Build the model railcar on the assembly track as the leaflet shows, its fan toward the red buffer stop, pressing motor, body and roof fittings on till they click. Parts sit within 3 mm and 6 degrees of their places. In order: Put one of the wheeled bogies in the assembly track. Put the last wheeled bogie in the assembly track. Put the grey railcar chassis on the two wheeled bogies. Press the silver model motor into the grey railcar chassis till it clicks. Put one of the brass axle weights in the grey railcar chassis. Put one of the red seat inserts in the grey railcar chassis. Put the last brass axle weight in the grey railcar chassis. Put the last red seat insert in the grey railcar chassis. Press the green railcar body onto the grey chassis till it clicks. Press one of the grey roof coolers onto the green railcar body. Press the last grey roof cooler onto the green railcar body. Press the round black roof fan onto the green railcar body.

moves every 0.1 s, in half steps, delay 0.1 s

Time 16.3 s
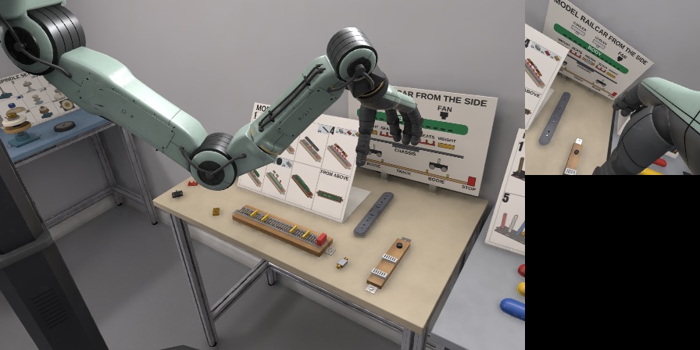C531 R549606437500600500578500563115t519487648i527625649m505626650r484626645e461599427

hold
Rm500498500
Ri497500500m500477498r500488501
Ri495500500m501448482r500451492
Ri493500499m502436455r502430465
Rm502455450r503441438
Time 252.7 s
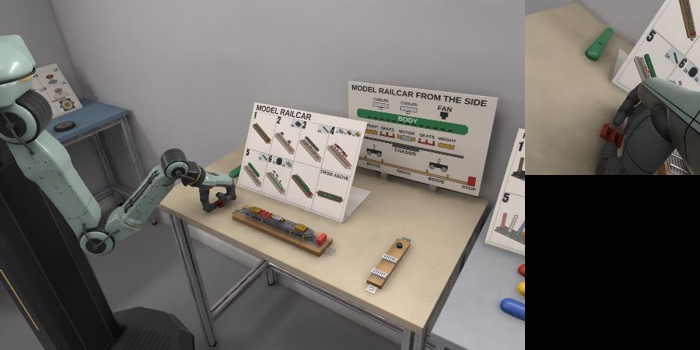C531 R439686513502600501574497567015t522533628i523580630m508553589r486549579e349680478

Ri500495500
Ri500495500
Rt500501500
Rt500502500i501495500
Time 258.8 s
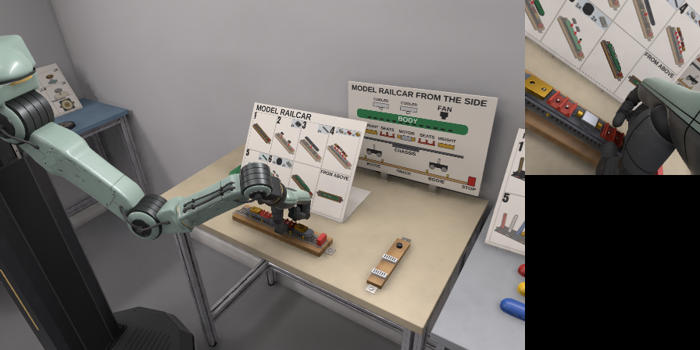C531 R496676466502600502566497575016t522531629i523580630m508553578r486550570e402652458

R500482500t500494501i499507500m500500507r500499507
R500486500t500492500i499508500m500500507r500499507
R500494500t500495500m500499506
Rm500500504r500499503
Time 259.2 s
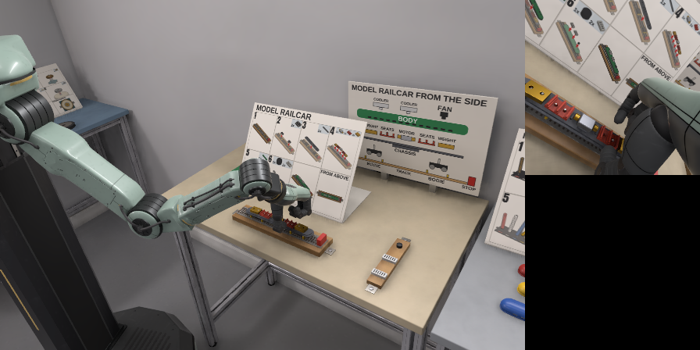C531 R496674466502600502566497575028t522523629i522588630m508552588r486549578e403652458

Ri500501500
hold
R500494500e500494500
R500480500e500482500
R500466500e500468500
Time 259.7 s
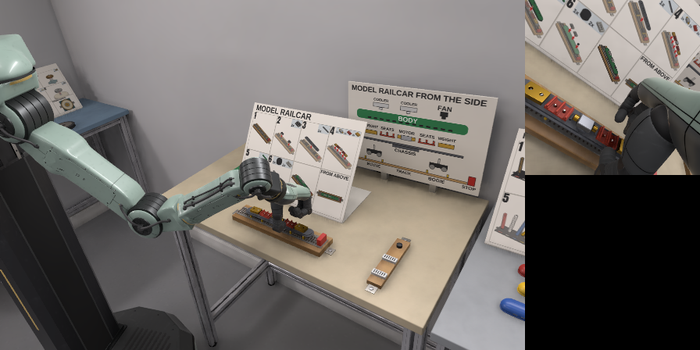C531 R496672466502600502566497575028t522523629i522589630m508553589r486548579e403650458

R498456499e500460500
R498448499e502456499
R500454500e502458501
R500460500e500460500
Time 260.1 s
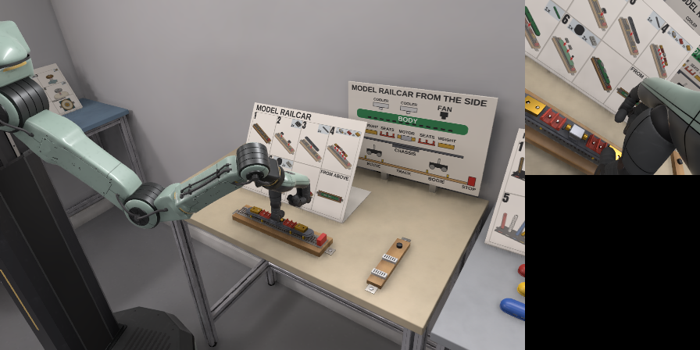C531 R496661465502600502566497575028t522523629i522589630m508553589r486548579e403640457

R500462500e500460500
R500460500e500460500
R500460500e500460500
R500460500e500460500
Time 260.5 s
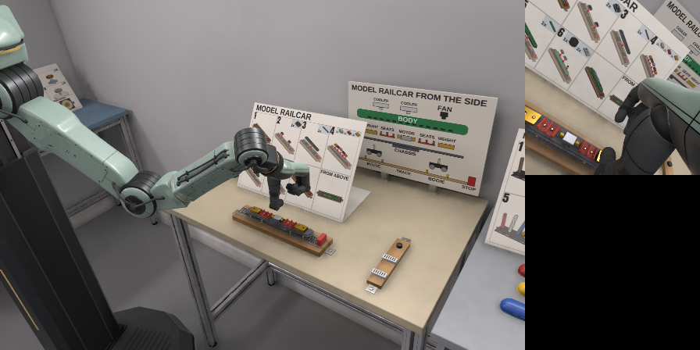C531 R496652466502600502566497575028t522523629i522589630m508553589r486548579e403632457

R500460500e500460500
R500462500e500460500
R500462500e500460500
R500460500e500460500
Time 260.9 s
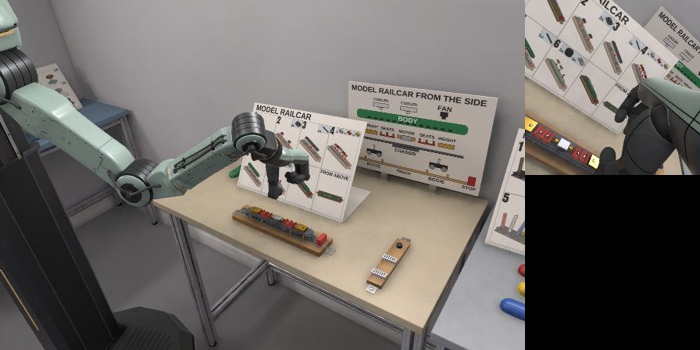C531 R496644466502600502566497575028t522523629i522589630m508553589r486548579e403623457

R500464500e498462501
R500472500e496464501
R500486500e496478501
hold
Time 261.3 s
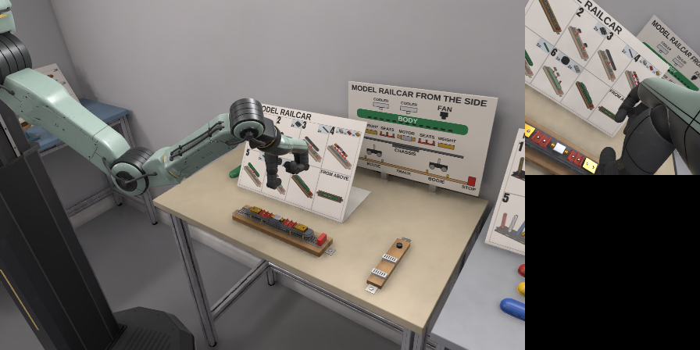C531 R496638466502600502566497575028t522523629i522589630m508553589r486548579e403615458

hold
hold
hold
R496498505500502500500
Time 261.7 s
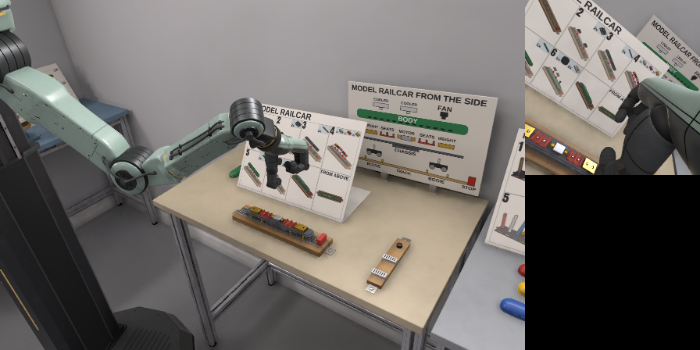C531 R496638465502600502566497575028t522523629i522589630m508553589r486548579e403616458

R488502521500510500500
R475506543502518501500
R461508566501526502500
R451512584501532502500
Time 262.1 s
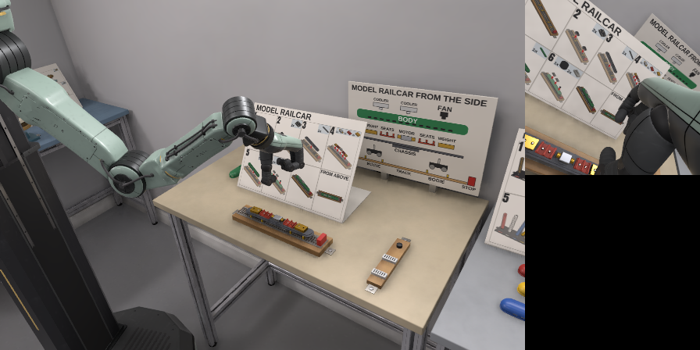C531 R491639474502600503575497566028t522523629i522589630m508553589r486548579e396622463

R447514591502534501500
R446516589502534501500
R446516589501534502500
R447516591503534503500
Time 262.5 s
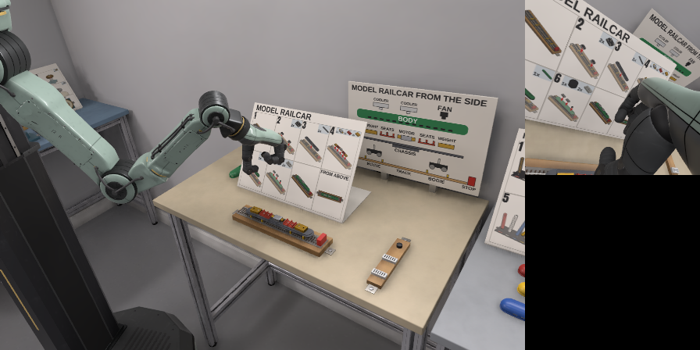C531 R479642494502600503590497544028t522523629i522589630m508553589r486548579e381633475

R447518591504534501500
R446518589502534501500
R444518588502534501500
R444520588502532501500
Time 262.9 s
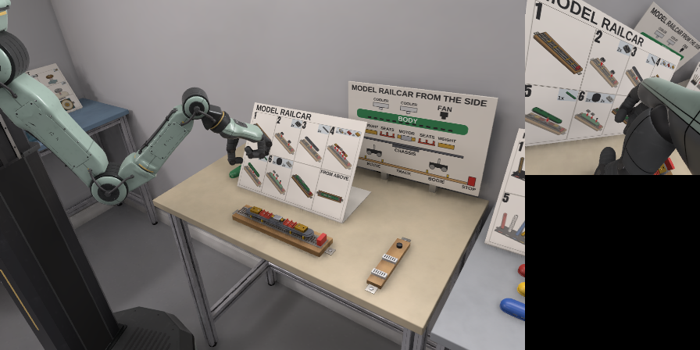C531 R467646514503600505598497518028t522523629i522589630m508553589r486548579e368639484

R444522588500532500500
R444524588500532500500
R446524589500530500500
R446528589499530502500
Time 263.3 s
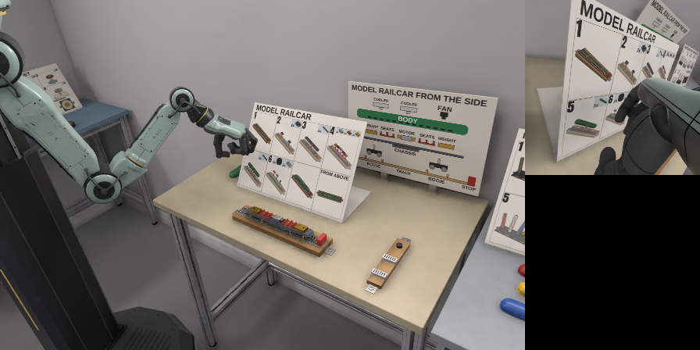C531 R455651533504600504600496494028t522523629i522589630m508553589r486548579e359641491

R448530587499530502500
R450532588499530502500
R456536589499530502500
R466538590499532502500
